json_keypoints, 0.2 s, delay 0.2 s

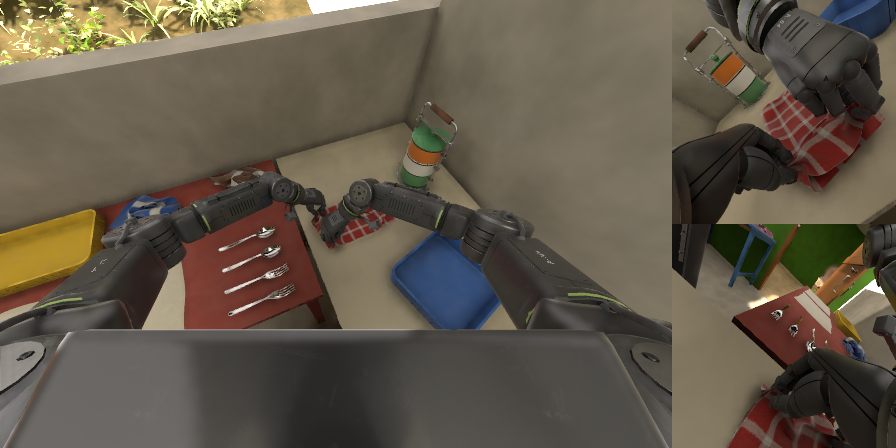R 432 9 836, 0 1 -100, -39 92 1, 0, tips 15 33 105, 21 46 106, 8 47 106, -8 36 47, -18 35 42. L 531 65 836, 1 -1 -100, -42 91 -1, 0, tips 16 -37 105, 22 -48 106, 6 -44 105, -9 -36 47, -18 -35 43. Base. Head 0 60. Camera 121 0 1472, 50 0 -87, 0 -100 0
{"right": {"points": [432.7, 7.9, 956.2, 436.2, -0.6, 836.1, 428.2, 18.2, 836.3], "thumb": [14.6, 33.2, 105.0], "index": [21.4, 45.6, 105.8], "middle": [8.1, 46.9, 106.0], "ring": [-8.3, 35.8, 46.9], "little": [-18.3, 35.3, 42.5]}, "left": {"points": [530.3, 66.1, 955.6, 527.1, 74.1, 835.5, 535.4, 55.9, 835.8], "thumb": [15.9, -36.8, 104.6], "index": [22.0, -48.2, 106.2], "middle": [6.4, -44.5, 105.2], "ring": [-9.0, -36.1, 46.8], "little": [-18.3, -34.8, 42.6]}, "base": [0.0, 0.0, 0.000], "head": [0.000, 1.046]}

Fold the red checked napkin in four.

{"right": {"points": [433.0, 8.5, 988.6, 436.2, 0.2, 868.5, 428.4, 18.6, 868.7], "thumb": [15.0, 57.6, 93.8], "index": [16.9, 33.5, 100.3], "middle": [4.7, 34.8, 99.8], "ring": [-8.4, 36.0, 46.7], "little": [-18.0, 35.3, 42.4]}, "left": {"points": [530.4, 65.9, 988.3, 526.9, 73.9, 868.2, 535.3, 55.5, 868.4], "thumb": [15.4, -59.5, 93.8], "index": [17.0, -34.6, 100.5], "middle": [4.0, -33.9, 99.3], "ring": [-9.1, -36.3, 46.4], "little": [-17.9, -34.8, 42.6]}, "base": [0.0, 0.2, 0.001], "head": [0.002, 1.046]}
